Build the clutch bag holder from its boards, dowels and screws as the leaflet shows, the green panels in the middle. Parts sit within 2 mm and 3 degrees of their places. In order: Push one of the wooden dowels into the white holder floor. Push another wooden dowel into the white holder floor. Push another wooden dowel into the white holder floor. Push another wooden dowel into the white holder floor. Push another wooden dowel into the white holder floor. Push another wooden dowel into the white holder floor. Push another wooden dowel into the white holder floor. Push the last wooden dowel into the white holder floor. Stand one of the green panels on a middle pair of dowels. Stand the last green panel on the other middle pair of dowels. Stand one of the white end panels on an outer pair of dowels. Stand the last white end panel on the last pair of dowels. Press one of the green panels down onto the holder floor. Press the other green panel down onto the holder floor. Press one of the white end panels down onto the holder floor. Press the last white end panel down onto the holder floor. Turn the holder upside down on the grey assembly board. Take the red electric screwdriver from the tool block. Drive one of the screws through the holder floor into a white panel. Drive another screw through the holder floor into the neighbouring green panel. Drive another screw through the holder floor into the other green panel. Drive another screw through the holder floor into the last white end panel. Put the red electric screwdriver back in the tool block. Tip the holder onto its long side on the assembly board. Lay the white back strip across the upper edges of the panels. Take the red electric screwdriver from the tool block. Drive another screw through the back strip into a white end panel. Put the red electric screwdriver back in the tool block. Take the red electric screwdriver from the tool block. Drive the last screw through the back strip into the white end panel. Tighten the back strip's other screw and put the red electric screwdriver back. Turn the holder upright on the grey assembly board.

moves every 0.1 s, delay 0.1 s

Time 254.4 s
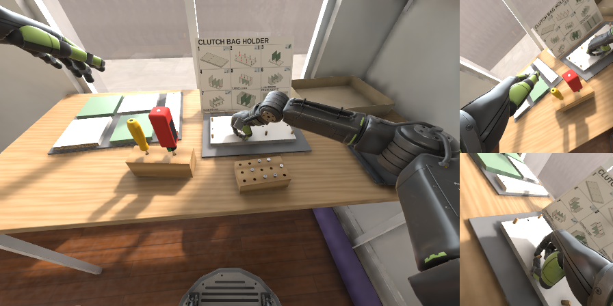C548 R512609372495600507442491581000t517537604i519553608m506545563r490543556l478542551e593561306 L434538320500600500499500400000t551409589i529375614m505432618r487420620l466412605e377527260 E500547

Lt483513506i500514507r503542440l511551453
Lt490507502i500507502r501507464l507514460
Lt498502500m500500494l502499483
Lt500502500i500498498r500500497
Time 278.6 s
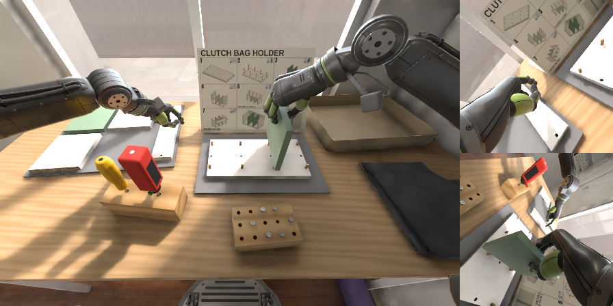C548 R537568343500593536400500500011t515531624i523557625m506557625r490543556l478542551e617548287 L452593360500600500465500406000t533422595i529390621m505460564r490463559l478463555e388540285 E500547

hold
hold
hold
R500499498
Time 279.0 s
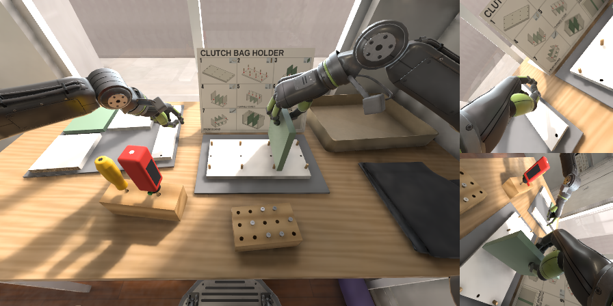C548 R538569344499593536400500499011t515531624i523557625m506557625r490543556l478542551e618549286 L452593360500600500465500406000t533422595i529390621m505460564r490463559l478463555e388540285 E500547

hold
R499501499
R498502500
R498503500
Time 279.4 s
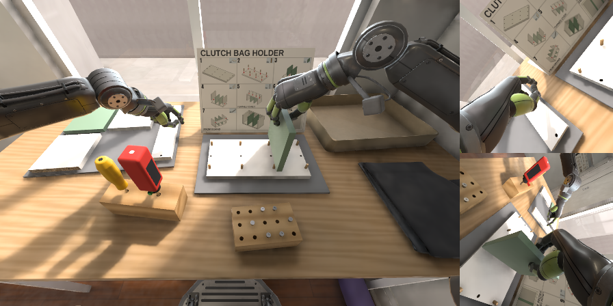C548 R537570344499593536400500499011t515531624i523557625m506557625r490543556l478542551e617549287 L452593360500600500465500406000t533422595i529390621m505460564r490463559l478463555e388540285 E500547

R498504501
R498504501
R499505501
R500508499
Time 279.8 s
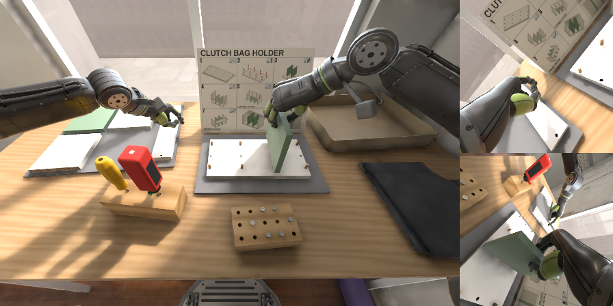C548 R537572345499593536400500499011t515531624i523557625m506557625r490543556l478542551e617550287 L452593360500600500465500406000t533422595i529390621m505460564r490463559l478463555e388540285 E500547

R501511498
R502512499
hold
R501508499
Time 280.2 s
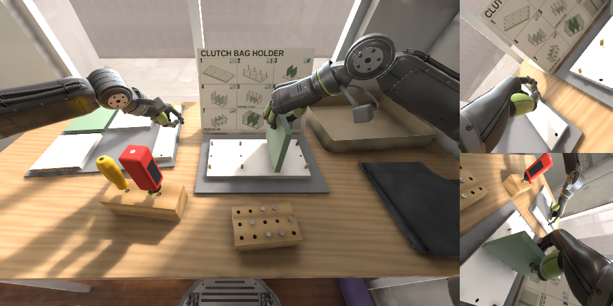C548 R537574345499593537400499499011t513531623i523557625m506557624r490543556l478542551e618551287 L452593360500600500465500406000t533422595i529390621m505460564r490463559l478463555e388541286 E500547

Rt504514497i500494498
R501507499
R501504499
R501500499
R501497499
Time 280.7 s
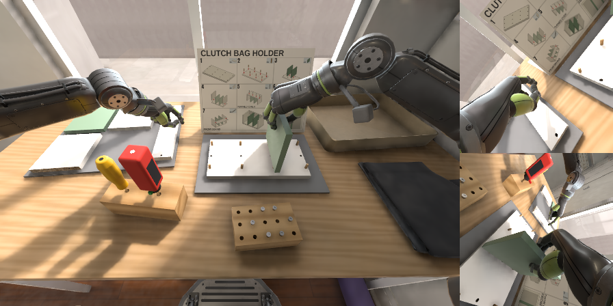C548 R537573345499593536400500499011t513530624i524557625m506557624r490543556l478542551e617551287 L452593360500600500465500406000t533422595i529390621m505460564r490463559l478463555e388540286 E500547

R501495499
R501495499
hold
R500497498
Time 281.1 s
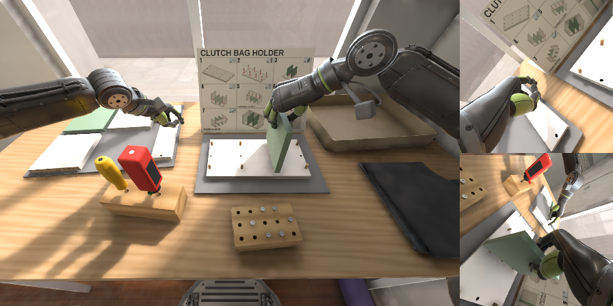C548 R537572345499593536400500499011t514531624i524557625m506557624r490543556l478542551e617551287 L452593360500600500465500406000t533422595i529390621m505460564r490463559l478463555e388540285 E500547

hold
Rt503514496
hold
R500497499
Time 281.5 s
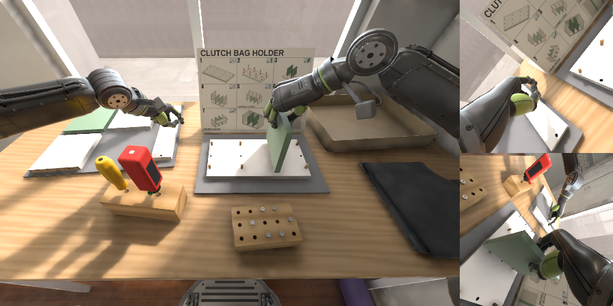C548 R537572345499593536400500499011t515531624i524557625m506557624r490543556l478542551e617550287 L452593360500600500465500406000t533422595i529390621m505460564r490463559l478463555e388540285 E500547

R500495499
R500494499
hold
hold
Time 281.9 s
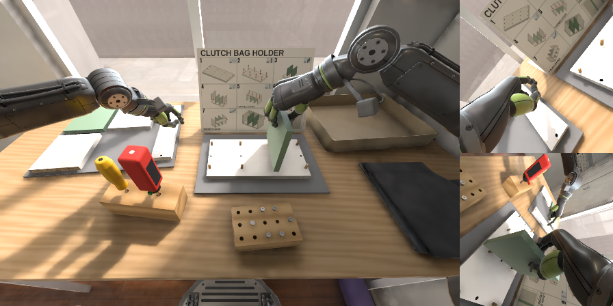C548 R537571345499593536400500499012t515531624i524557625m506557624r490543556l478542551e617550287 L452593360500600500465500406000t533422595i529390621m505460564r490463559l478463555e388540285 E500547

hold
R501497497
R502495495
hold
hold
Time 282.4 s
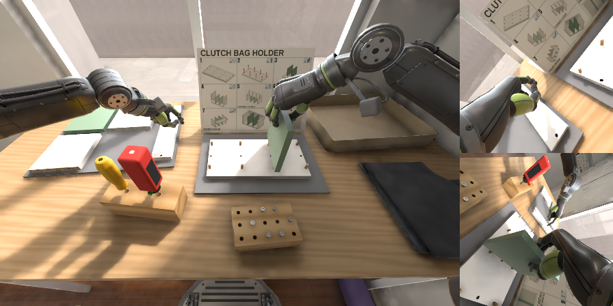C548 R537570344499593536400500499012t515531624i524557625m506557624r490543556l478542551e617550287 L452593360500600500465500406000t533422595i529390621m505460564r490463559l478463555e388540285 E500547

R500498499
hold
hold
R501500501
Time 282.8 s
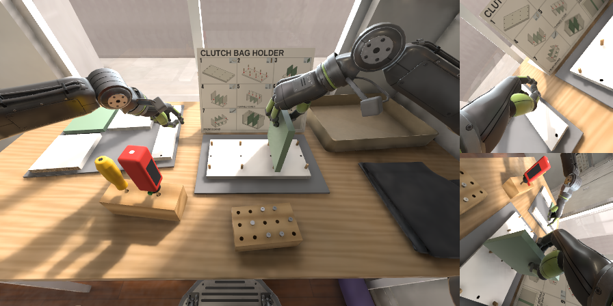C548 R537570344499593536400500499012t515531624i524557625m506557624r490543556l478542551e617550287 L452593360500600500465500406000t533422595i529390621m505460564r490463559l478463555e388540285 E500547

R501502503500499500500t503515495m499495498
R501503503
R500503503500499500500
R499504503e499499501
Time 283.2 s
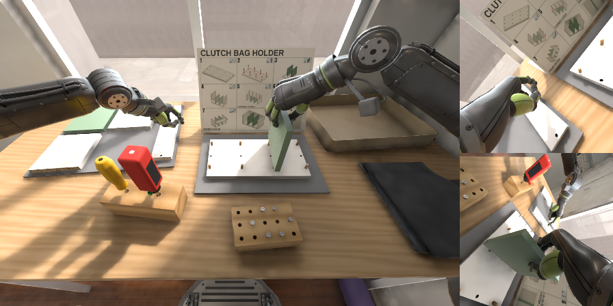C548 R538572346499594535400500497011t516531624i525558625m506557625r490543556l478542551e617551287 L452593360500600500465500406000t533422595i529390621m505460564r490463559l478463555e388540285 E500547

R499504502
R499504501
R499506501t502513496i498491497
R500511500
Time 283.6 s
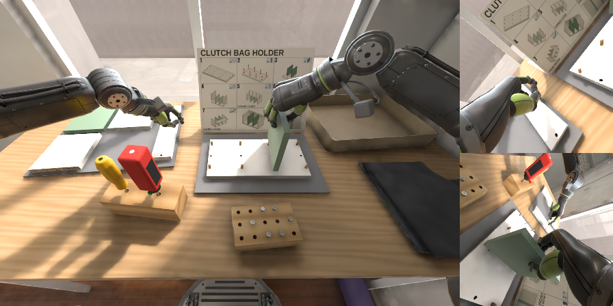C548 R537573347498593536400499497011t516531624i524558625m506557624r490543556l478542551e617550288 L452592360500600500465500406000t533422595i529390621m505460564r490463559l478463555e388540286 E500547

R501515500
R502515500
hold
R501508499
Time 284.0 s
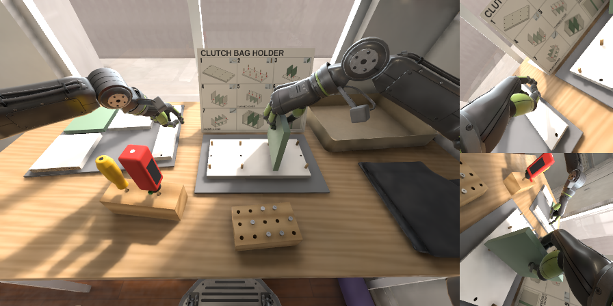C548 R537575347498593537400499497011t515531624i524557625m506556624r490543556l478542551e617552288 L452593360500600500465500406000t533422595i529390621m505460564r490463559l478463555e388540286 E500547

hold
R501507499
R501504499
R501501499
R501497499
R500495499
